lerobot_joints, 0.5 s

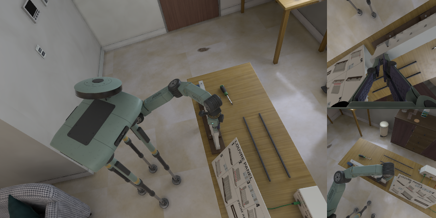R joints 45 110 72 69 77 113 144, 308 -563 1067, 0 0 -100, 99 12 0, 7. Torso joints 616. Base. Camera -238 -848 2170, 40 47 -79, 47 -84 -26
{"j1.pos": 45.0, "j2.pos": 109.6, "j3.pos": 72.3, "j4.pos": 68.8, "j5.pos": 76.8, "j6.pos": 113.1, "j7.pos": 143.6, "grip.pos": 6, "t1.pos": 616.1, "forward.pos": 0.0, "left.pos": 0.0, "turn_left.pos": 0.0}

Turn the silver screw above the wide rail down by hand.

{"j1.pos": 45.1, "j2.pos": 109.0, "j3.pos": 71.2, "j4.pos": 69.0, "j5.pos": 77.8, "j6.pos": 113.4, "j7.pos": 160.3, "grip.pos": 0, "t1.pos": 616.3, "forward.pos": 0.0, "left.pos": -0.1, "turn_left.pos": 0.0}
